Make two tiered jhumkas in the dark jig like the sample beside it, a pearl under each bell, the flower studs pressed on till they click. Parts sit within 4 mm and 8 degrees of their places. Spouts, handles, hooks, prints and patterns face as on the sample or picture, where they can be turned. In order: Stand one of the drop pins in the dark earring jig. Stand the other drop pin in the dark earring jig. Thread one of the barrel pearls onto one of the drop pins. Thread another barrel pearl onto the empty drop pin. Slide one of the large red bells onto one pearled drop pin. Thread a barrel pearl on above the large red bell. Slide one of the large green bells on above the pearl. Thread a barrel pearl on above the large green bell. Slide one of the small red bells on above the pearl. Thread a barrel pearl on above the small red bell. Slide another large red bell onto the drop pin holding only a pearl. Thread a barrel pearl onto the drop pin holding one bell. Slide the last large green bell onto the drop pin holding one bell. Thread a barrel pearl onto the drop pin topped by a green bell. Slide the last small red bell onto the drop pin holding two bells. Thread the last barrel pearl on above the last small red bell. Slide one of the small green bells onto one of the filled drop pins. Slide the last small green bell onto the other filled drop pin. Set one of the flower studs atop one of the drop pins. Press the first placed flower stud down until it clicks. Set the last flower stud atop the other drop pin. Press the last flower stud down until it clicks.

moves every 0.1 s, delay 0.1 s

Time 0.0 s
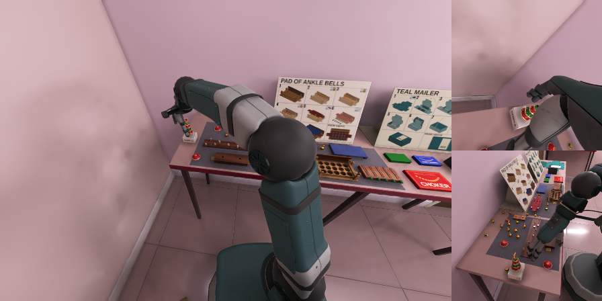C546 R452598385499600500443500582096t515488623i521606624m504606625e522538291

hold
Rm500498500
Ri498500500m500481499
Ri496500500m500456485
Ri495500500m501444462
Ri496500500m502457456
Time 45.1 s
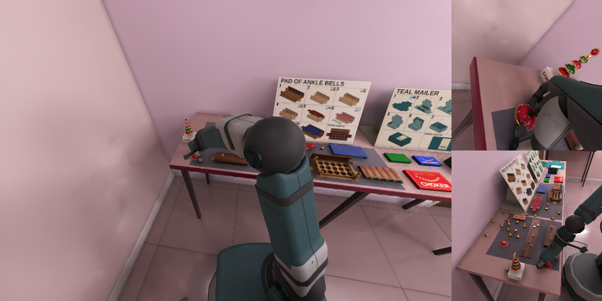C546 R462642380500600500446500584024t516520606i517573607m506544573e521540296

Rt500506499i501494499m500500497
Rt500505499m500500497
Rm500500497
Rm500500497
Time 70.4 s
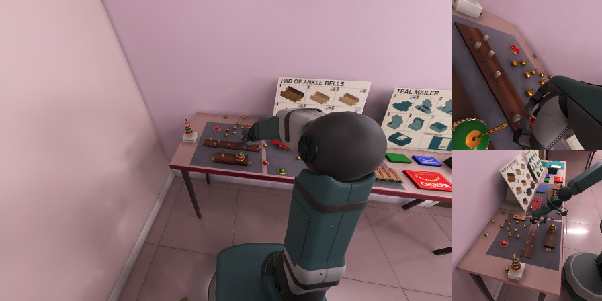C546 R528634393507599509480493598007t517531606i518563608m506543574e541534289

R498515501
R499515502
R500511500
R500505499
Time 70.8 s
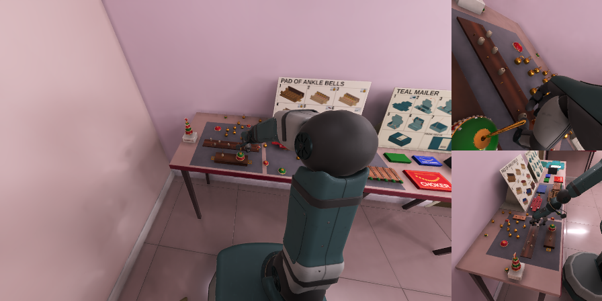C546 R527638394507599509480493598007t517531606i518563608m506543574e541535291

hold
hold
R500500500t500505500i500495500
hold
hold
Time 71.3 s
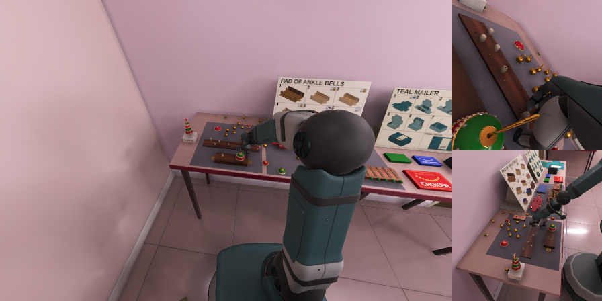C546 R527640394507599509480493598004t517533606i518561608m506543574e540535292

Ri500495500
Rt500498500i500497500
Ri500498499m500500499
Rt501500499m500500497
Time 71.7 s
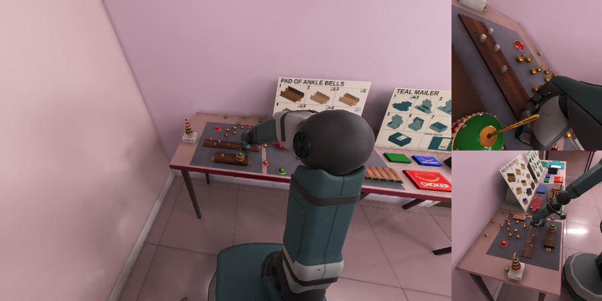C546 R527640394507599509480493598001t517535606i518558608m506543574e540535292

Rt501503499i501497499
Rm500500497
Rm500500497
Rt500503499m500500497
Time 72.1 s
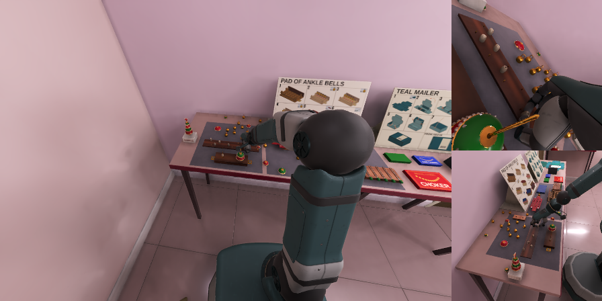C546 R527640394507599509480493598000t518535606i519557608m506543571e540535292

Rm500500497
Ri500497499
hold
hold
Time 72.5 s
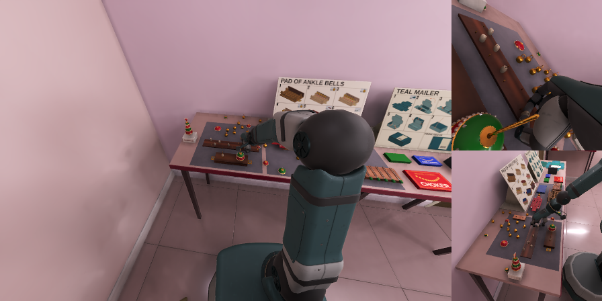C546 R527640394507599509480493598000t518535606i519557608m506543567e540535292

R500489500
R500476500
R499461497
R497454494500499500500
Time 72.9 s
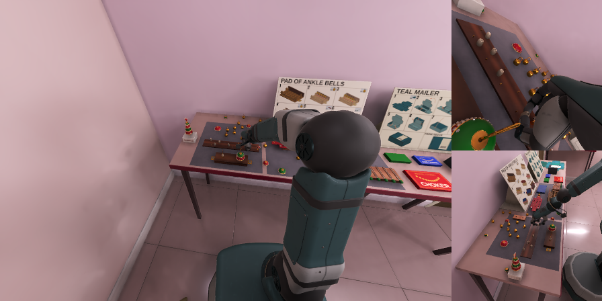C546 R527635394507599509480493598000t518535606i519556608m506543567e541534289

R495452487500498500500
R492456480500498500500
R487467469500496500500
R484481462499495500500
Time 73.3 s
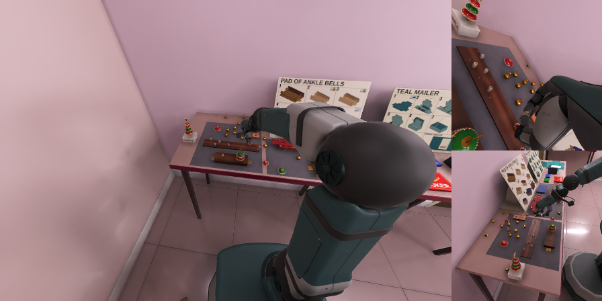C546 R525614387507599510477492597000t518535606i519556608m506543567e542529271

R486495465499496500500
R489504474499497500500
R493508485499498500500
R496506495500499500500
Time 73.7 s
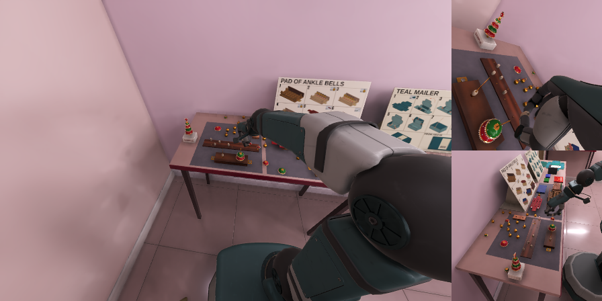C546 R520612374506599509471493596000t518535606i519556608m506543567e543529262

R498504499
hold
hold
hold
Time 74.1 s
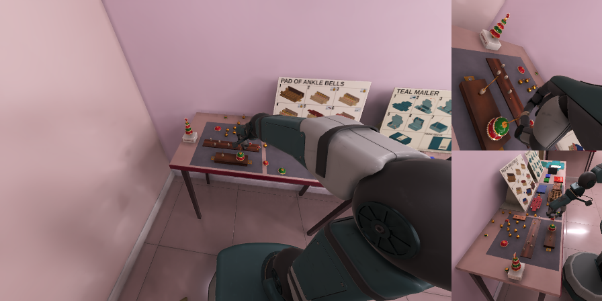C546 R519613373506599509471493595000t518535606i519556608m506543567e543529262

R501505501
R502509501
R501511500
R500512500
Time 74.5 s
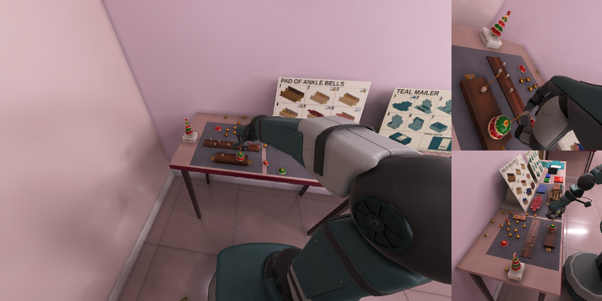C546 R519616373506599509471493595000t518535606i519556608m506543567e543529263

R500519500
R500525500
R500521500
R500512500t500502499
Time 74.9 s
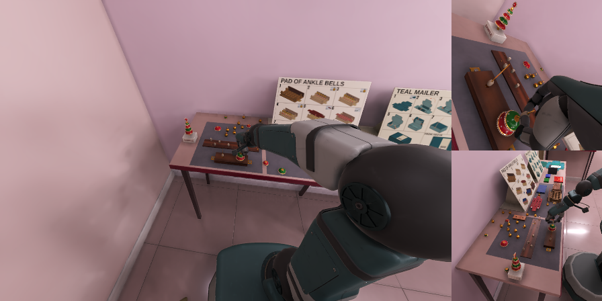C546 R519624373506599509471493595000t518535606i519556608m506543567e542529267

Rt500501500i500499500
Rt500499500i500501500
R500500500t500497500i500503500
Rt500495500i500505499
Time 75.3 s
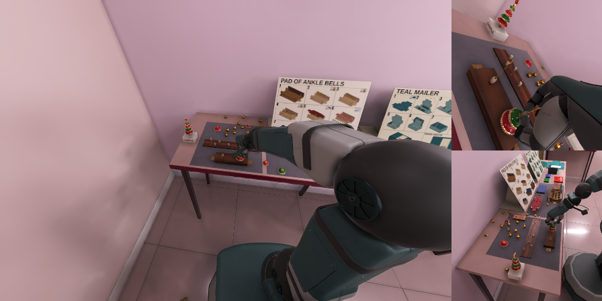C546 R519626373506599509471493595001t518534606i518557609m506543567e542529268

Rt500494500i499507499m500500502
Rt500498500i499505499m500500505
Ri499502500m500500506
hold
